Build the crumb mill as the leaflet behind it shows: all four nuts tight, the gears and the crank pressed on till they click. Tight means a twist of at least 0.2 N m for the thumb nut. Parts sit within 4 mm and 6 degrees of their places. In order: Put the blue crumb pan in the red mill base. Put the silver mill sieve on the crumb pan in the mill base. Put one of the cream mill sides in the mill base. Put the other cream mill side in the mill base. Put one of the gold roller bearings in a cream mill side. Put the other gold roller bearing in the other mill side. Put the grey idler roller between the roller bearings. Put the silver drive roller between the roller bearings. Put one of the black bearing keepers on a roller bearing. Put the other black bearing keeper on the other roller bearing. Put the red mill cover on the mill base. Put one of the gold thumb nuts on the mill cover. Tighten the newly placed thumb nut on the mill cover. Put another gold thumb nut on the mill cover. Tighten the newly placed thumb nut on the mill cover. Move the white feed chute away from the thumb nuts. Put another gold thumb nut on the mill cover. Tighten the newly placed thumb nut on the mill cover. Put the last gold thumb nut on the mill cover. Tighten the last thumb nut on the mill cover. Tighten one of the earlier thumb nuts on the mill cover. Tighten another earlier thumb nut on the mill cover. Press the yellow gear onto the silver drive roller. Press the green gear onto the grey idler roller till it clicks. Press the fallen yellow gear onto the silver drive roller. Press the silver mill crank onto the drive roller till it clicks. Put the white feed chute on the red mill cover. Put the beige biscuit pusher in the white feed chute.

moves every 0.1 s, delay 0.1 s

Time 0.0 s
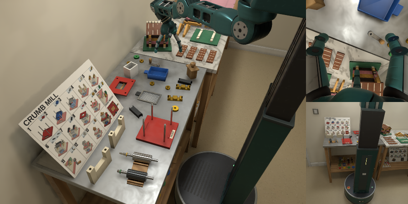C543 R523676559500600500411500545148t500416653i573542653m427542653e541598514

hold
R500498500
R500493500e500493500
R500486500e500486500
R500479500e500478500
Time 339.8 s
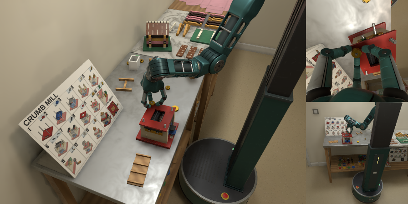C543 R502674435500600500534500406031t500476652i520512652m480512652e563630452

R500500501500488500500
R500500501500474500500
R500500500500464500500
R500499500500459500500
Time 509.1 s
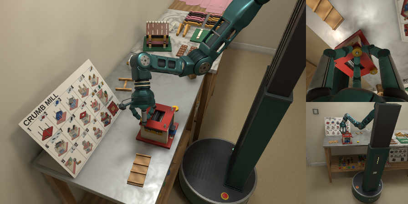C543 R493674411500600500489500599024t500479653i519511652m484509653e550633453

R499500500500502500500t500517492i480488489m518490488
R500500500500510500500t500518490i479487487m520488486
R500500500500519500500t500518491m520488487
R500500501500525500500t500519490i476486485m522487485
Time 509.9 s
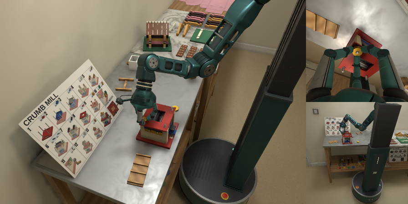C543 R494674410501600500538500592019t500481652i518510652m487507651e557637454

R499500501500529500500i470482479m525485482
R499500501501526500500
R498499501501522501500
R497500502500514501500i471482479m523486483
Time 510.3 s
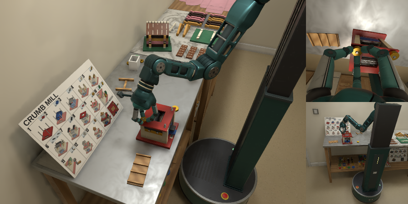C543 R494674410500600500571500571019t500481652i518510652m488507650e560639453

R497500503500506500500
Ri469481478m522486484
Ri469481478
Ri469480478
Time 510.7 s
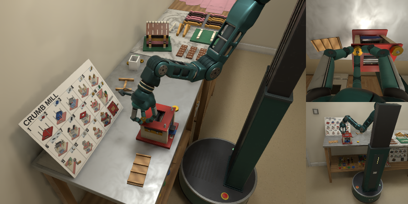C543 R494674410500600499576500565019t500482652i518511652m488507650e561639453

Ri469480478
Rt500518491i476484485m517490489
Rt500506497i491494496m506496497
Rt500499500i501500500m499500500
Rt500499500
Rt500499500i502501500m500500499
Rt500499499i503502500m500500499
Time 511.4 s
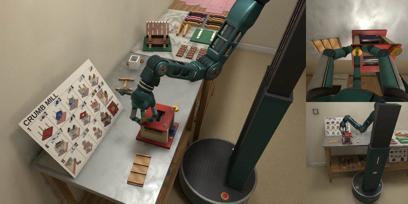C543 R493674411500600499577500564024t500479652i519511652m484509652e561639453

Rt500497499m500500499
Rm500500499
Rt500499500
R500500501500498500500
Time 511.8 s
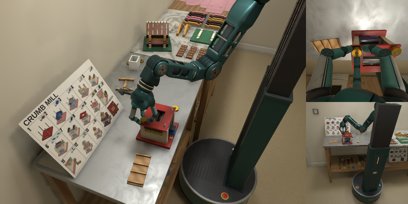C543 R493674411500600500577500564029t500476651i522513653m483510651e561639453

R500500501500493500500
R500500501500481500500m502499499
R499500501500468500500
R499500500500460500500
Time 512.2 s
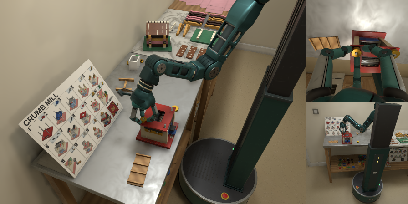C543 R493674411500600500556500583029t500477651i522513653m483510651e559638454

R499500500500458500500m502499499
R500500500500457499500
R500500500500460499500
R499499500499475500500
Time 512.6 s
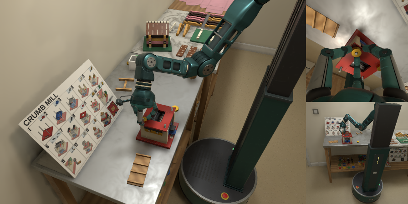C543 R493674411500600501497499600029t500477651i522513653m484509650e551633454

R499499500499491500500m502499500
hold
Rt500500501i497498500m497502502
R500500500t500503501i495497500m496502502
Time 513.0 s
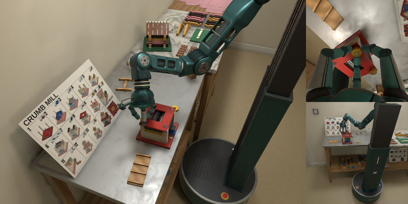C543 R493674411500600500489500599029t500477651i522513653m483510651e550632454

hold
Rt500504501i495497500
Rt500499500i495497500m499501500
Ri498499500
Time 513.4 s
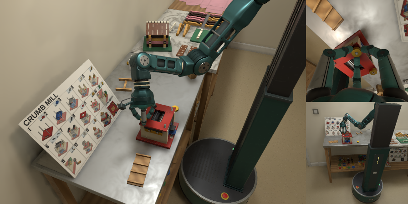C543 R493674411500600500489500599026t500479653i517510653m480512652e550632453

Rt500510496i489493494m512493495
Rt500519492i480488487m521488489
R501500500500502500500t500513495i486492492m513492494
R501500500501510500500t500514494i483490490m513492493
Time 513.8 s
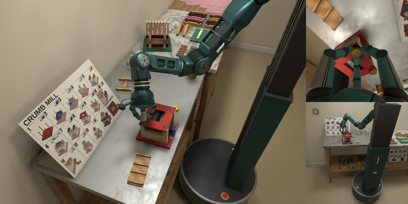C543 R493674411500600500492500600021t500480652i515509652m484509651e550633454

R501500501500519500500t500516492i480489488m516491491
R501500501500525500500t500519490i478487485m519489488
R501500501500527500500t500521489i475485483m522488486
R501500500500529500500t500524487i473484480m525486484
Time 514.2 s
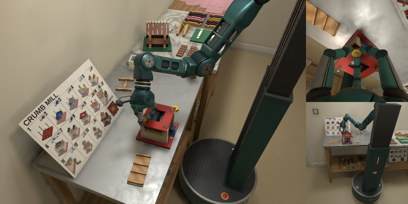C543 R493674411500600500523500597020t500480652i514508651m484509651e554636454

R501499499500530500500t500525486m526485483
R501500499500529500500
R501500500500529500500m526485482
R501499500500526501500
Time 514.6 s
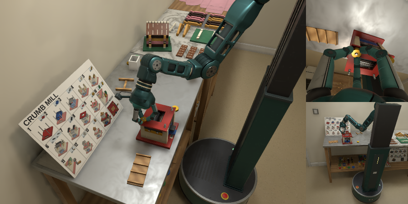C543 R492674411501600500561500579020t500481652i513507651m483510651e559638454

R502499499500522500500
R501499498500514500500i476486483
Ri478487484
hold
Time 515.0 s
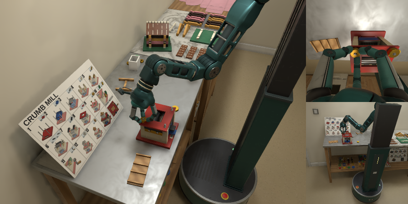C543 R493674412501600500576500565019t500479652i512507650m483510651e560639453

hold
Rt500514494i488493493m514491492
Rt500499500i499500500m501500500
Ri501500500m499500500
Rt500499500i501501500m499501500
Rt500498499i500500499m499501499
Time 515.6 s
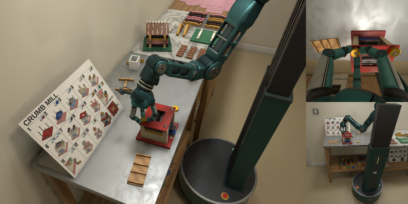C543 R493674411500600500576500565024t500478653i515508651m482511652e560639453

Rt500498500i500500499m499501500
Rt500499500m499501500
hold
Ri499499499m501500500
hold
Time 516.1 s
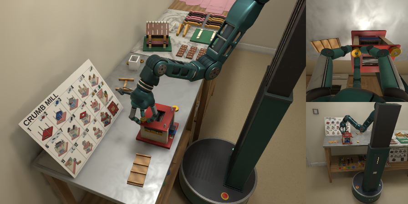C543 R493674411500600500576500565026t500476652i516509651m481511651e560639453

Ri498499499
hold
hold
hold
Ri498499499
R500501500i497498499
hold
hold
hold
Ri498499499
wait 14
R500500497500498500500
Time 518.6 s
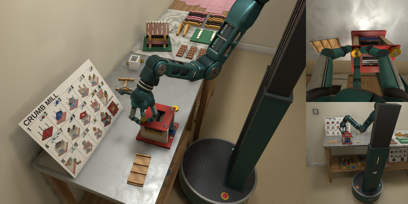C543 R493674411500600500576500565026t500476652i515509650m481511651e560639453

R500500496500494500500
R500500496500481500500
R500500498500468500500i496498498
R499500498500461500500
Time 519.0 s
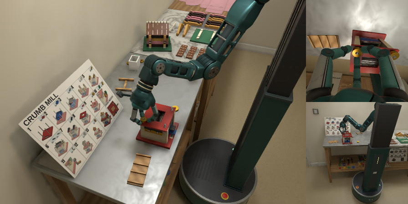C543 R493674411500600500550499586027t500476652i517510651m481511651e558638453

R499501498500457500500i495497497
R499500498499456500500i495497497
R500500498499459499500i494497497
R501499498499475499500
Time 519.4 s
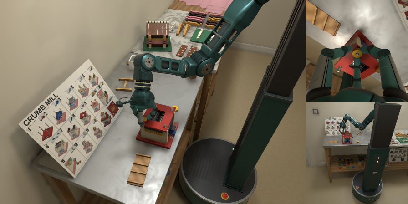C543 R493674410500600500497500600027t500476652i517510650m481511652e551633453

R501499499500491500500
Ri494497498m500500499
Rt500502500i502501501m498501500
Rt500505500i503502502m498501501
Ri504502501m498501501
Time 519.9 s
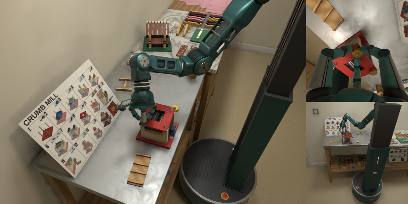C543 R493674410500600500489500599028t500477652i518510651m480512651e550632453

Rt500505500i502501501
Rt500505500
Rt500505500
Rt500505500
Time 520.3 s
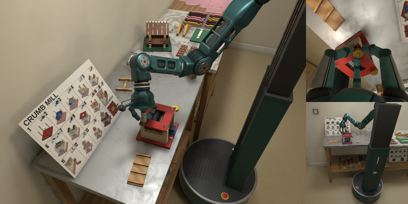C543 R493674410500600500489500599027t500483652i520512652m478512652e550632453

Rt500503499i496498499m504498499
Rt500510495i487492494m513492494
Rt500517489i477487486m523487487
R500500502500502500500t500522485i472484481m527484482
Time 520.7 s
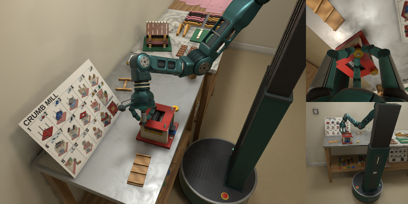C543 R493674410500600500489500599021t500486652i518510651m482510651e550632453

R500500502500510500500t500522486m526485483
R500499501500519500500i474485483
R500499502500525500500t500521488
R500499503500528500500t500520488i473484482
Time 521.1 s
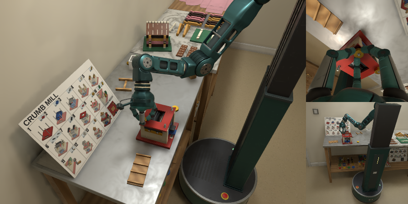C543 R493674409500600500513500599019t500488651i518510651m483510650e553634453

R500499503500529500500
R501499503500530500500
R503499503500530500500
R504500504500530500500t500516490m527484482
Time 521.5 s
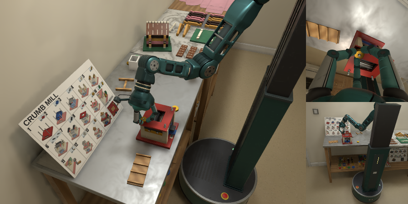C543 R491674409500600500552500585017t500491649i517510651m481511651e557637453

R505500505500527500500
R507499505500523500500t500513492
R506499503501514500500
hold
